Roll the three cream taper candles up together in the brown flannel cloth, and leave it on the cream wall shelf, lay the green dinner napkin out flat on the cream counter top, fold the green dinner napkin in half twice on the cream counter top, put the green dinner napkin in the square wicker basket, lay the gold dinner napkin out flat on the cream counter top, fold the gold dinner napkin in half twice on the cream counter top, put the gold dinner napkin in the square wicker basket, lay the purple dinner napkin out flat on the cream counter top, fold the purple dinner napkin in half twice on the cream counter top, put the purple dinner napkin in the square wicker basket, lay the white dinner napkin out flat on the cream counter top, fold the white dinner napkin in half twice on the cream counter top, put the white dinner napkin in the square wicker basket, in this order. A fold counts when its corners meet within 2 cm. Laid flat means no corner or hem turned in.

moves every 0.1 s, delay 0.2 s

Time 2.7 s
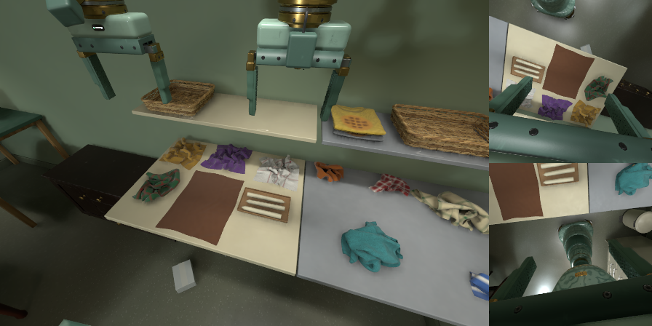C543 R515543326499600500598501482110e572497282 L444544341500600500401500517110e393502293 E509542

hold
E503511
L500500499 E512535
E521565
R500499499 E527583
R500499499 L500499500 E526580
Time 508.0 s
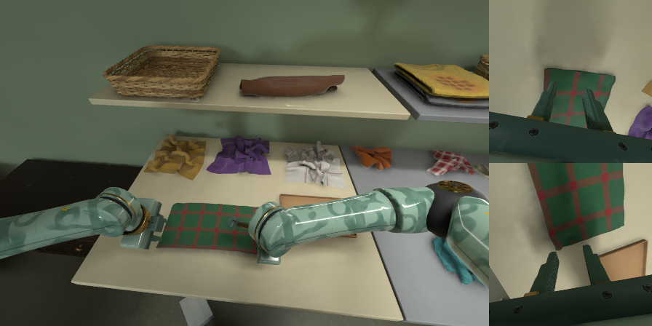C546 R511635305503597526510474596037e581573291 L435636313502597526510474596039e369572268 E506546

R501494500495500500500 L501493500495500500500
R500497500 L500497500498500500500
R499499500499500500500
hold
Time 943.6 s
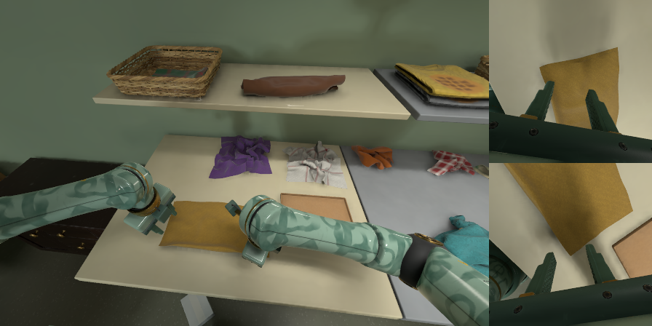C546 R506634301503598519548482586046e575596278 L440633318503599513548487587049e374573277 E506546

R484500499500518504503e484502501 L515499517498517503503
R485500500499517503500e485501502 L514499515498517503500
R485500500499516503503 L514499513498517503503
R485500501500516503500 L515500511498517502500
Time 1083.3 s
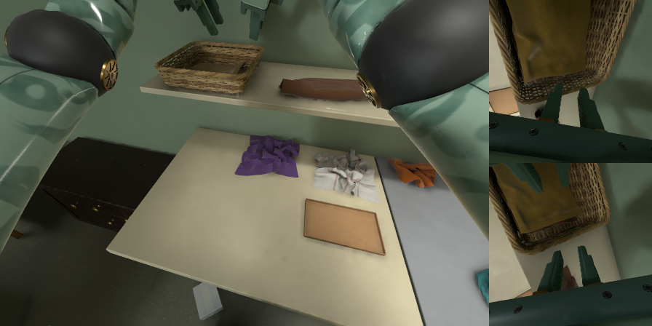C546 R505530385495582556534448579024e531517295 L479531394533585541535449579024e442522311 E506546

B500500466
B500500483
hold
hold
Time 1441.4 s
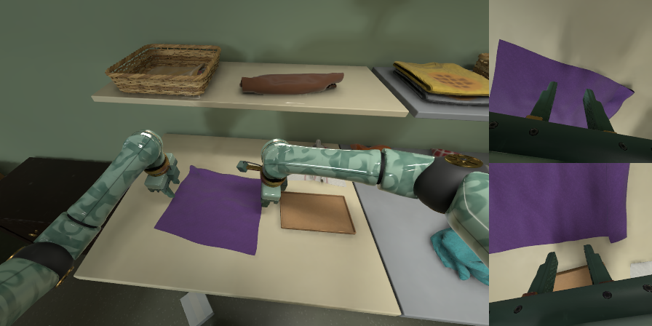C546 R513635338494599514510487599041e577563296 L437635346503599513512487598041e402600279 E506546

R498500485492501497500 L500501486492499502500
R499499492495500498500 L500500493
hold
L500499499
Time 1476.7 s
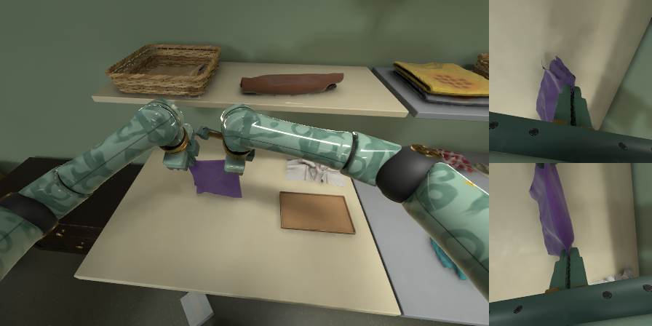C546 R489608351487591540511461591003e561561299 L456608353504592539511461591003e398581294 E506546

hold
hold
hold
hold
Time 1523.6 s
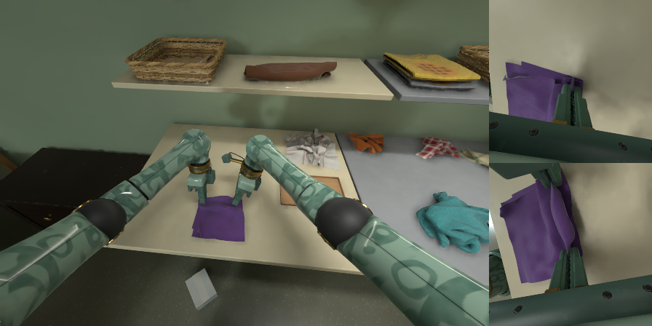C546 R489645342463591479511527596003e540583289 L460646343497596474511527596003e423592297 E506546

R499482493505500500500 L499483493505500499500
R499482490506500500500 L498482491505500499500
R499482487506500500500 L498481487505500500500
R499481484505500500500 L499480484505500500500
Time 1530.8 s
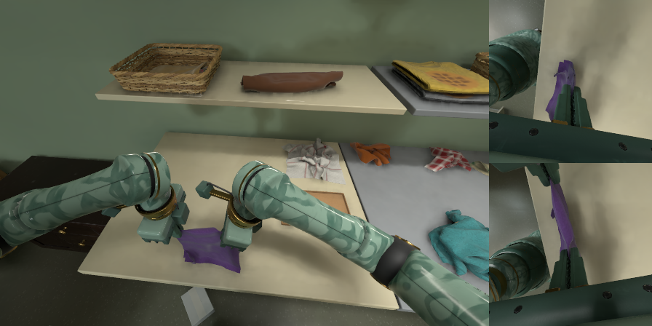C546 R485616301466594507512497599003e564598278 L455617302501600503512497599003e387581286 E506546

R501502515 L501502516
R501503514499500500500 L501503514499500500500e507506502
R502504514 L502505513
R502506513498500500500 L502506513499500501500
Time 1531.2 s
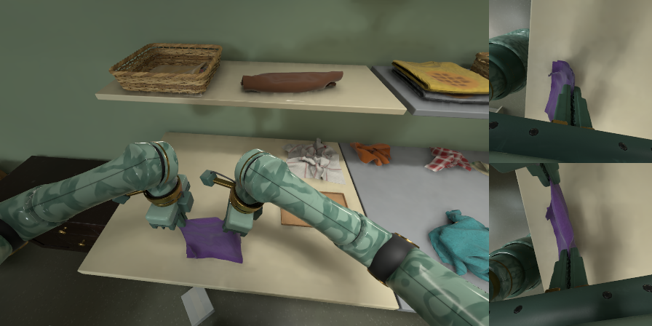C546 R485617308466594506512498599003e563597279 L456618310500600502512498599003e389582288 E506546

R501507513498500501500 L502507513498500501500
R501507513498500501500 L501507513498500500500
R501508512498500500500 L501508513498500500500
R501509512498500500500 L501509512498500500500
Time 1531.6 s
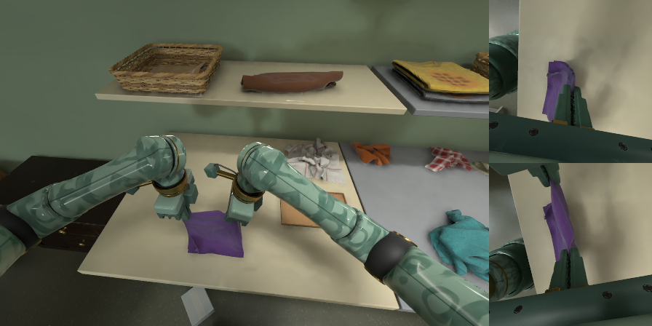C546 R486620314466594502512502599003e562597280 L457621315499600499512502599003e393584289 E506546

R502510512498500500500 L501509512498500500500
R502510511497501500500 L502510511498500500500
R501511511497501501500e492502498 L502511511497500501500
R501511511497500501500 L502512511497500501500
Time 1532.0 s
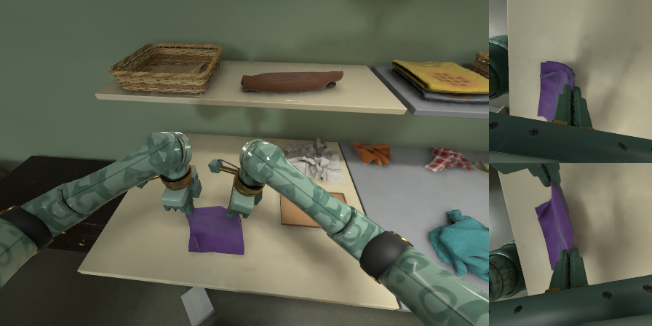C546 R487624320466594499511505599003e561596280 L457625321500600495512505599003e396586290 E506546

R501512511497500500500 L501512511497499500500
R501512511497500500500 L501512510497499500500e512509500
R501512510497500500500 L501512510497500500500
R501513510497500501500 L501512510497501500500
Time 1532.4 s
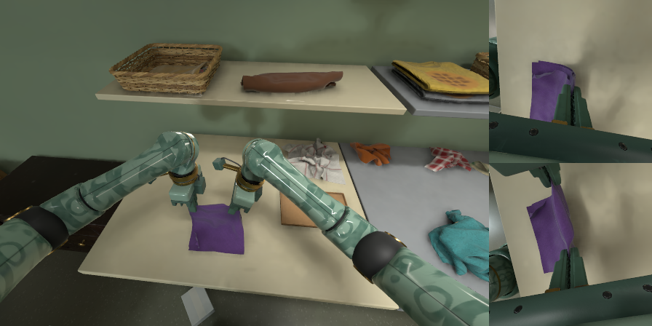C546 R487629325465593494512511599003e557597280 L458630326499599490511510599003e401589291 E506546

R501513510497500501500 L502513510497500501500
R501512510497500500500 L501513510497500501500
R501511509497500500500 L501511509497500500500
R501510509497501500500 L501510509497500500500
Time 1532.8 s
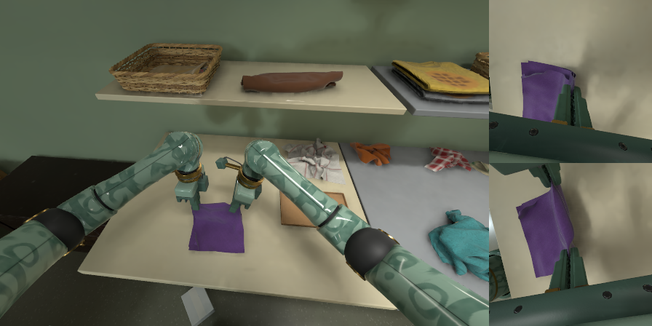C546 R488635330464593489511516598003e554595281 L458636331498599484511516598003e407592292 E506546

R501510508497501500500 L501510509497500501500
R501509508497500501500 L501509508497500500500
R501509508497500501500 L501508507497500500500
R500508507498500500500 L501507506498500500500
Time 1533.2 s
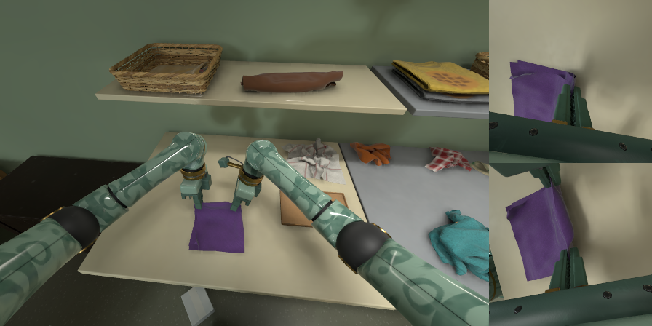C546 R488640334464592484512521597003e550593283 L459641335497598479511521597003e412593293 E506546

R501507506498500500500 L501507506498500501500
R501505507498500500500 L501506507
R501505507 L501505508499500500500
R501503506 L501503506499500500500
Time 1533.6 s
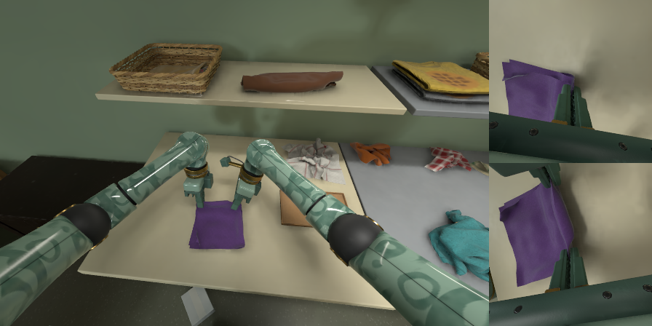C546 R489644337463591480511526596003e546589286 L459645338497597475511526596003e417593295 E506546

R501502504499500500500 L500503504
L500502502500500500500
R500501501
hold
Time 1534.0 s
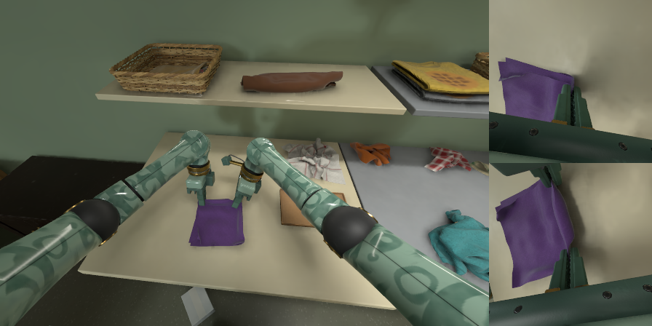C546 R489645339463590478511528596003e543586288 L460646341497596473511527596003e420592297 E506546

hold
R500499500500500500512 L500501499500500500512
R500497500500500500527 L500499499500500500527
R500495500 L500497500
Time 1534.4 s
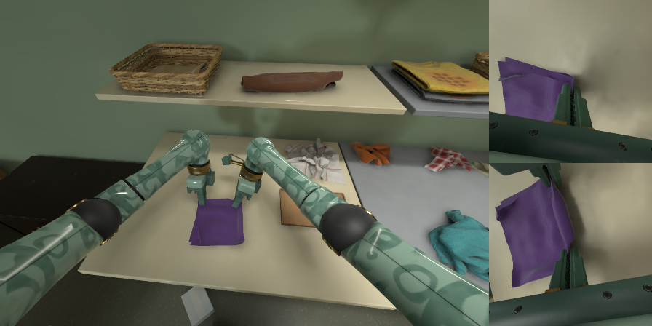C546 R489646340463590478511528595003e542585288 L460646341497596473511527596003e421592297 E506546

R500495500501500500500 L499495500
R500496503502500500500 L500495502502500500500
R500496506503500499500 L501495506503500500500
R501496509504501499500 L501496509504500500500
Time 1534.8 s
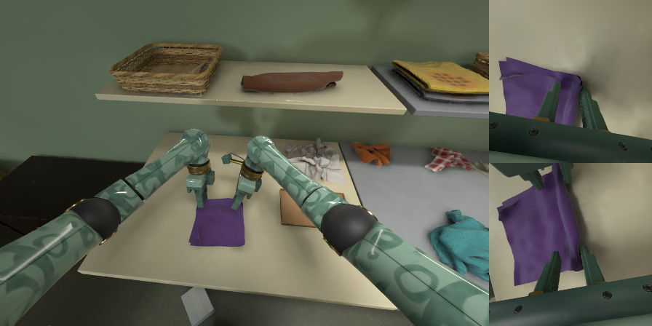C546 R489644340463590478511527596030e543586288 L460645341497596473511528595030e420591297 E506546

R501497510505500500503 L501496511505500499503e504502500
R501496510505500500500 L502496510505500499500
R501494508505500500500 L501495507505500499500
R501491504507500499500 L500491503506500499500
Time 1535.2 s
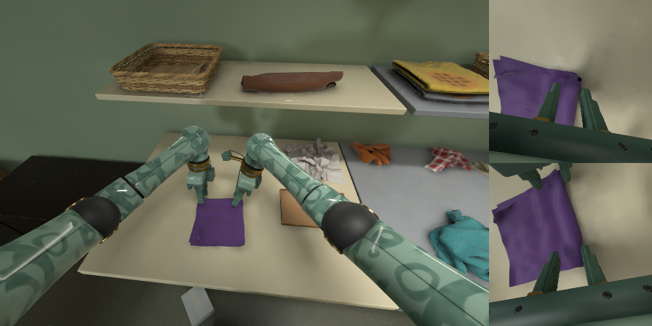C546 R490643343464592484511522597033e543584289 L460643345497598478511522597033e421591297 E506546

R500488500508500499500 L499487499507500500500
R499483496508500499500 L500482496508500500500
R500480494508500499500 L499480494508500499500
R500482492507500500500 L499483493507500499500
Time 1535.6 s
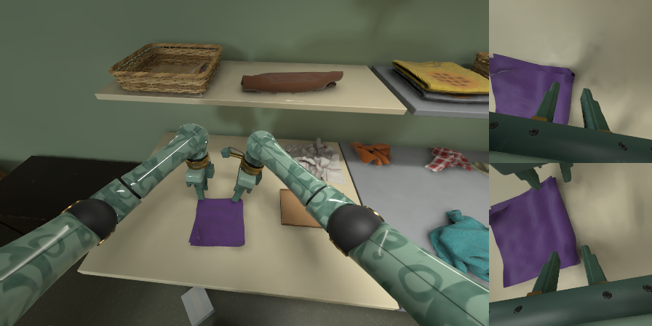C546 R490639346465593493511512599033e547587288 L460640346498599487512513598033e418592296 E506546

R499486491506500500505 L499486492507500498504
R499490491505500500500 L498491491504500495500
R499494490503500500505 L495495489501500491504
R498496488502500500500 L490497488499500488500
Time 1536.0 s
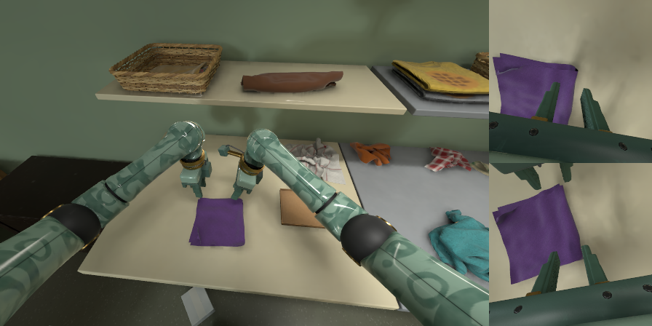C546 R490632343466594503512501599038e553591285 L460632344500600499512501599037e411592294 E506546

R497496486502500500504 L486498487499500488503
R497496485502500499500 L483498486499500488500e477508475
R498496484502500499505 L481498485500500487503
R498497484 L480498484500500487500
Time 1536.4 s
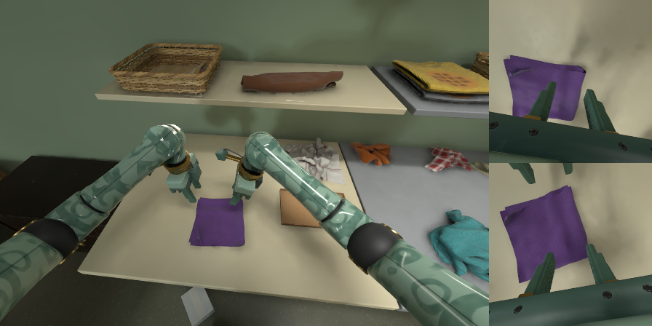C546 R489629338466594508512496599047e556594283 L456631339516599499512499599044e402594286 E506546

R497497484501500500504 L480498485499500488504
R497497484502499500500 L483498485499500488500
R497498484502499500505 L485498485499500488503
R498498485501500500500 L487500485499500489500
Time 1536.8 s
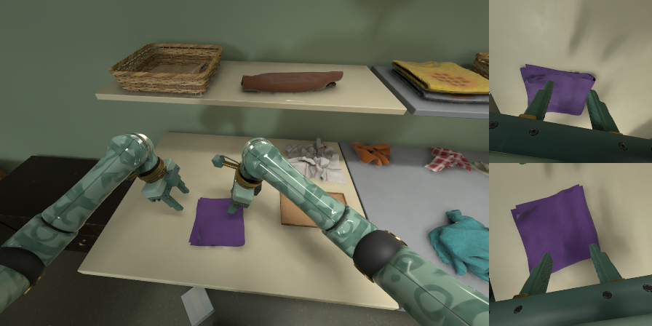C546 R488628331467594510512494599056e558597280 L448630333534594499511497599051e392596275 E506546

R498498486501500500504 L489502485499501489503
R498498488501500500500 L490506485498501489500
R498499491501500500505 L491509484497500489504e497507476
R499499494 L491510483498500488500e499508475
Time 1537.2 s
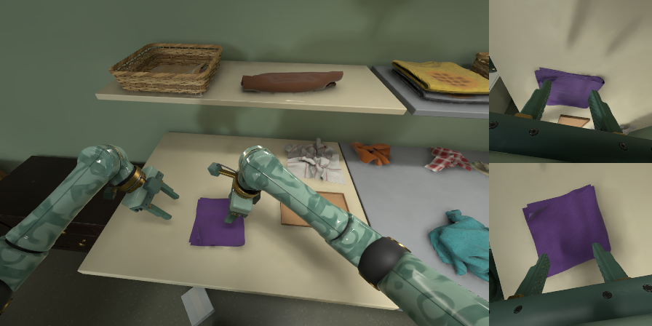C546 R486627325467594513512491599065e560599278 L442630326550587497511496599057e385597264 E506546

R500499496 L491511483498500489503e500507476
L491512484498500489500
R500500499 L493512485498500490503
L494511487498500491500
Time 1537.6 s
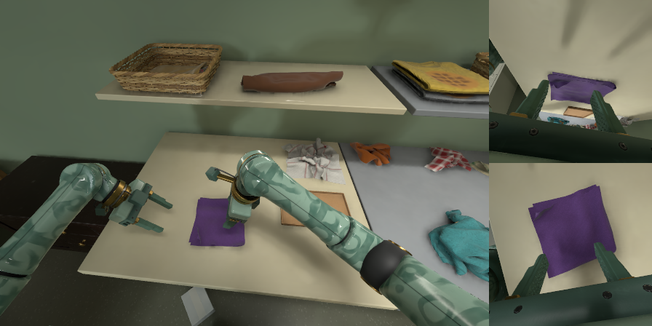C546 R486627322467593513512490599070e561600277 L438634319564577494511498599064e384600253 E506546

R500500499501500500500 L495509489498501491504
L497506492498501492500
L498504495499500494500
R500499500 L499502498
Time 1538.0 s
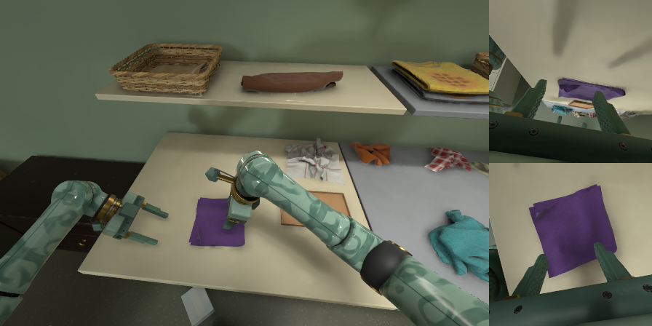C546 R486627322467593514512489599070e561600277 L435639314575566492511499599071e385602247 E506546

L500500499500500499500
hold
hold
L501499499503503502496
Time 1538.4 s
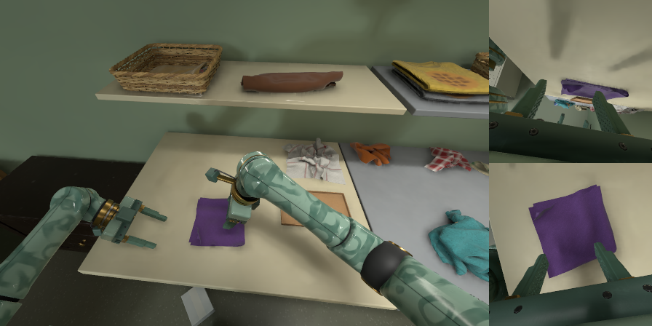C546 R486627322467593514512489599070e561600277 L434640313578562491511500599071e385603245 E506546

L502498498507505505492
L504496496509507506500
L506494494511508507496
L507493494512510508500
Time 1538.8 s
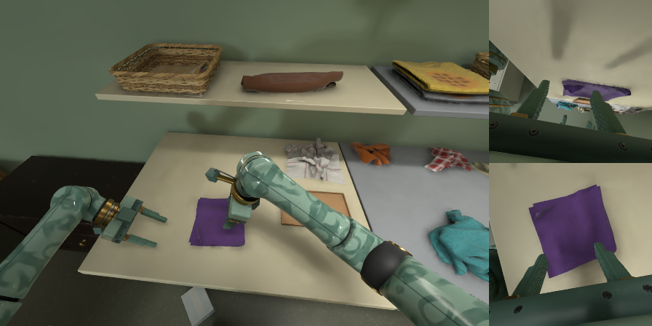C546 R486627322467593514512489599070e561600277 L435640312576565491515495599063e385602245 E506546

L509492494513510508496e503503495
L510493494514510508500e505505494
L510493494514510509496e504504495
L510494496513510509500e504503498
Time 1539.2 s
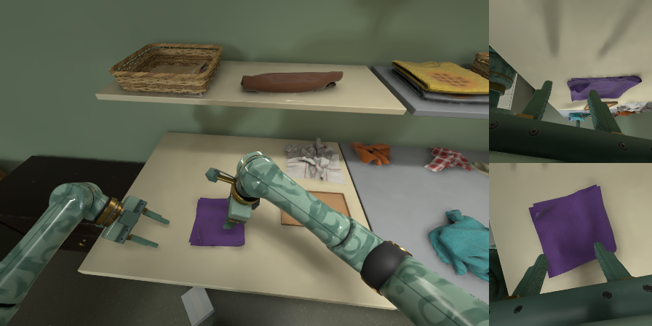C546 R486627322467593514512489599070e561600277 L438637310567574494530480593055e385603243 E506546

L510496497512510507497e506505498
L510498499512508505500
L510500500513506503497
L511502501514505502500
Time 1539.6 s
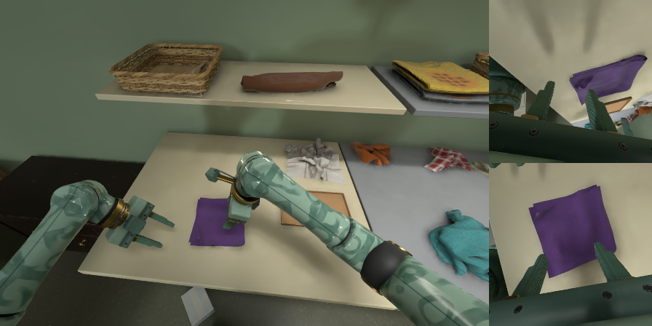C546 R486627322467593514512489599070e561600277 L442635308557582500547467582048e387605241 E506546

L512502501514504501500
L513503501514504501500
L513504502514504501495e526513482
L512504502514504501500e527512482
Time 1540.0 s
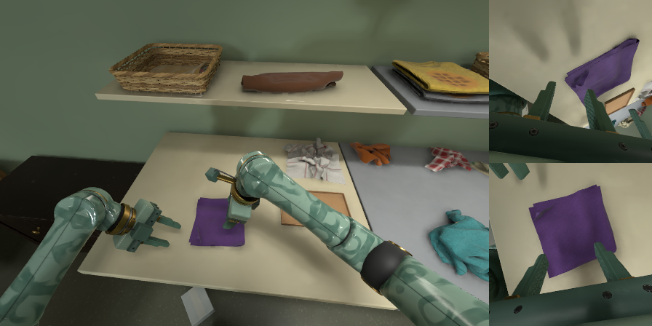C546 R486627322467593514512489599070e561600277 L447635308555582512554453570045e394609236 E506546

L512504502513504501497e525509483
L512505502512504501500e523507484
L512506502511504501497e522506485
L510506502510503501500
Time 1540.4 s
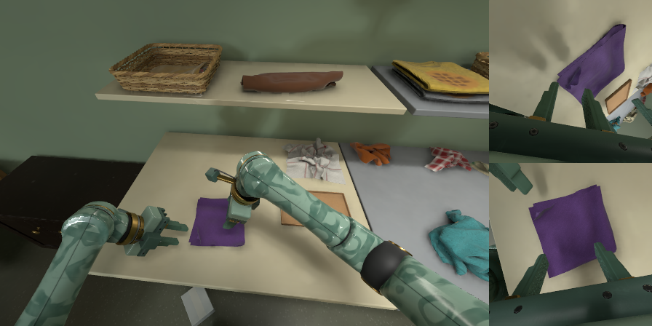C546 R486627322467593514512489599070e561600277 L452637309556579525559441555037e405614228 E506546

L509505502509502501500
L508506502506502501500
L507507502503501500500
L506507503502500500500
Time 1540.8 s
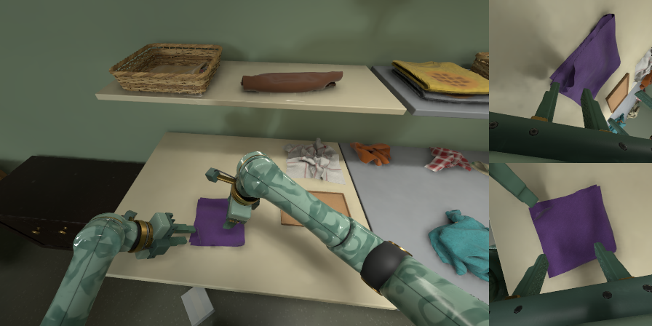C546 R486627322467593514512489599070e561600277 L457640310556575534562434542034e413616223 E506546

L505507503
L505505503
L505503503
L505502504
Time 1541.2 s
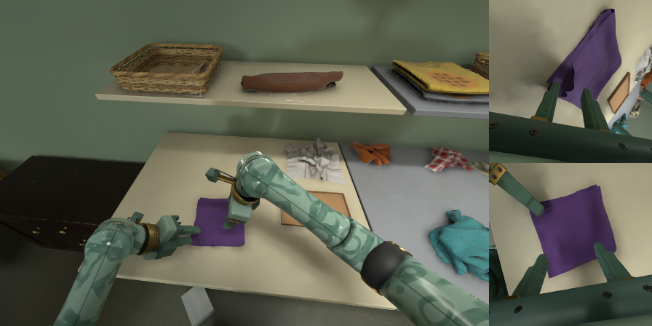C546 R486627322467593514512489599070e561600277 L459643311556574536563433540034e416617222 E506546

L505501504
L505500503
L504500502e506502503
hold
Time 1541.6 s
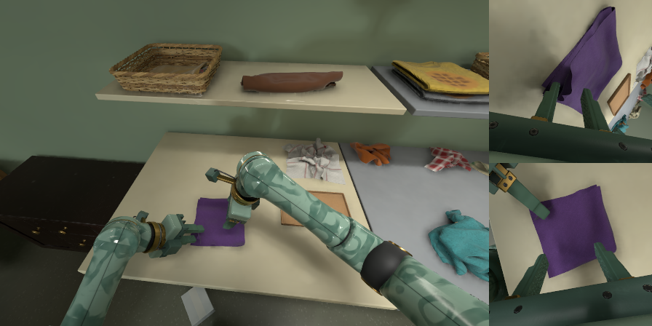C546 R486627322467593514512489599070e561600277 L462644313556574536563433540034e418618224 E506546

L501499500
hold
hold
hold
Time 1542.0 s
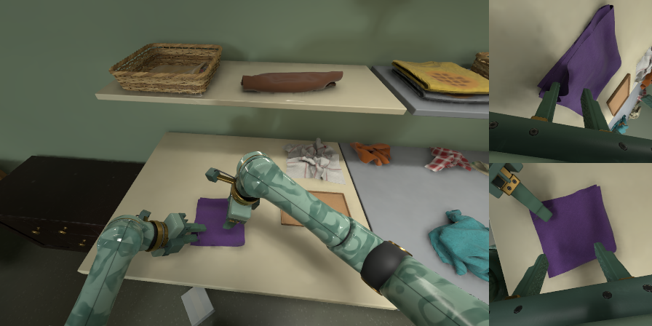C546 R486627322467593514512489599070e561600277 L463644314556574536563433540034e419618224 E506546

L500499500500500500497
L500499500500500500494
L500498499
L499497499500500500497
L498497498
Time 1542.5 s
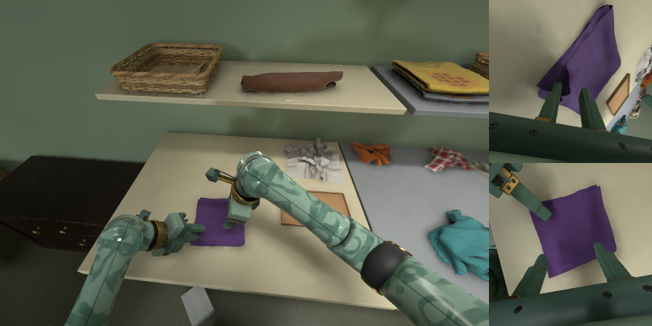C546 R486627322467593514512489599070e561600277 L463644314556574536563433540028e419618224 E506546

L497497498
L497497498
L498498498
L499499499
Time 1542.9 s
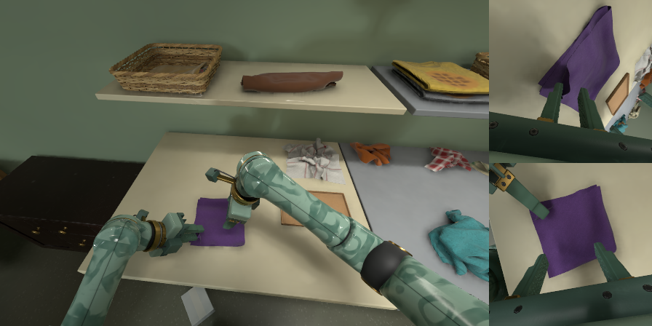C546 R486627322467593514512489599070e561600277 L462643313556574536563433540025e418618224 E506546

L500499500500500500497
hold
hold
hold
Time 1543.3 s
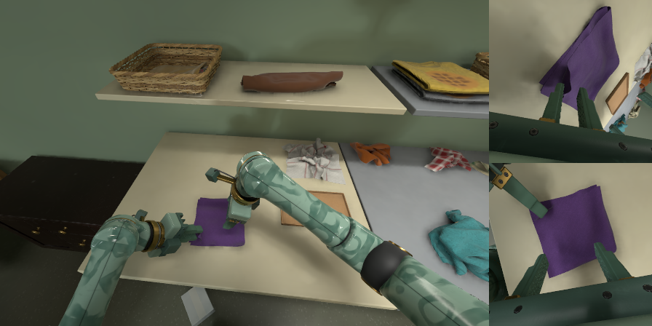C546 R486627322467593514512489599070e561600277 L462642313556574536563433540022e418618224 E506546

hold
L499500499500500500496
L499501499500500500491
L498502498
L497503498500500500496
hold
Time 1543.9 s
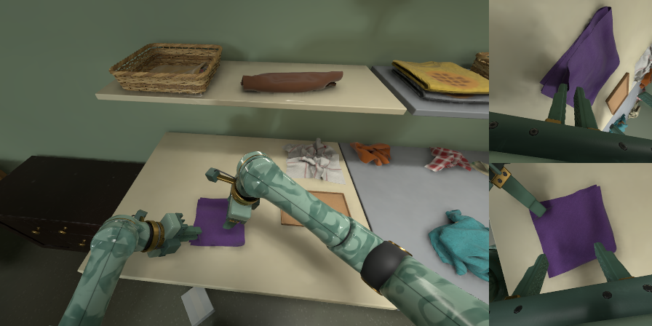C546 R486627322467593514512489599070e561600277 L461642313557574536563433540013e417618224 E506546

L499502499
L499501499
hold
L500500500
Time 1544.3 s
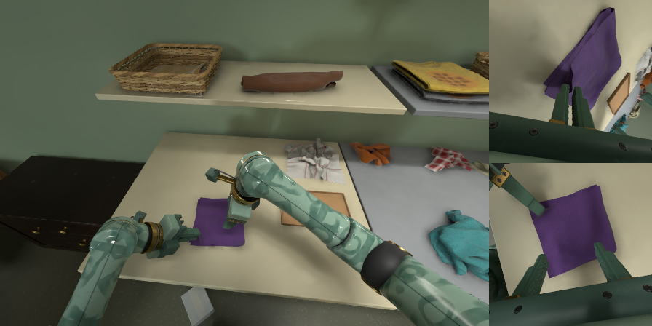C546 R486627322467593514512489599070e561600277 L460643312557574536563433540007e417618223 E506546

L501502500
L502503500
L502503500
L501503501
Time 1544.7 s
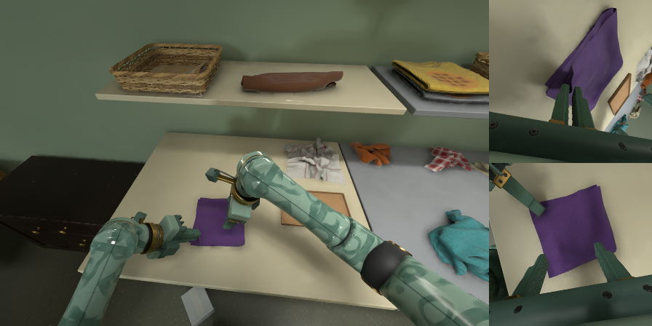C546 R486627322467593514512489599070e561600277 L461644312557574536563433540007e417618223 E506546

L501503501
L501503500
L501502500
hold
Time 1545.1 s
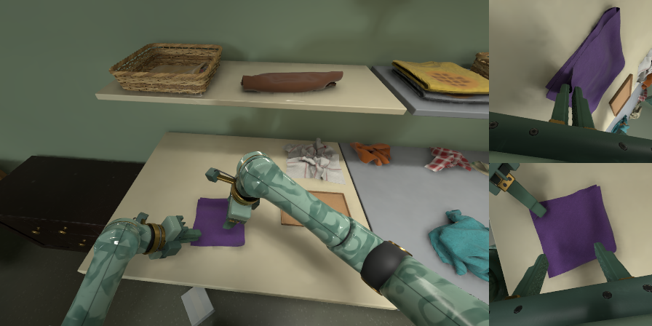C546 R486627322467593514512489599070e561600277 L461646313557574536563433540007e418618223 E506546

hold
hold
L500500500500500500503
L500500499500500500503e504501499
L500500499500500500490
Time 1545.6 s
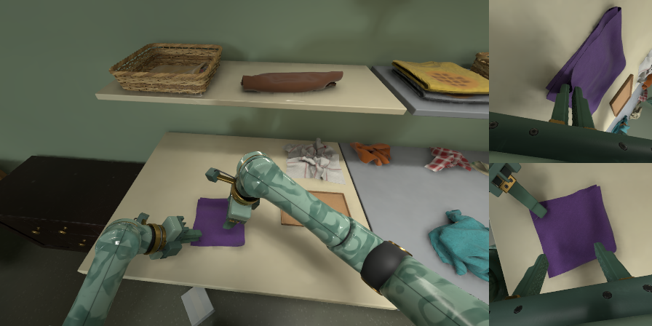C546 R486627322467593514512489599070e561600277 L461646313557574536563433540008e418618223 E506546

hold
L499500500
hold
hold
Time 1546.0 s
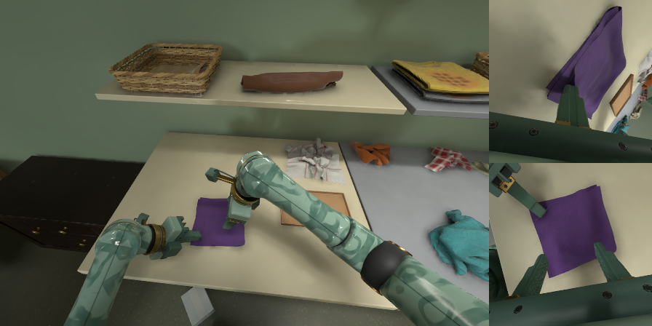C546 R486627321467593514512489599070e561600277 L461646312557574536563433540000e419618223 E506546

L500500499
hold
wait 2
L499498499500500500510
L498495499500500500516
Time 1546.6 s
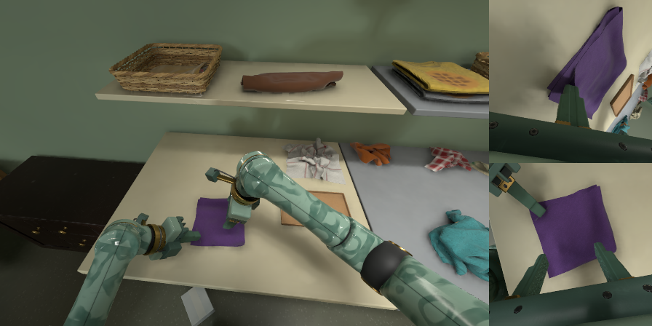C546 R486627322467593514512489599070e561600277 L461646312557574536563433540000e419618222 E506546

L497492498
L496490497500500500509
L496489496
L496489497500500500508
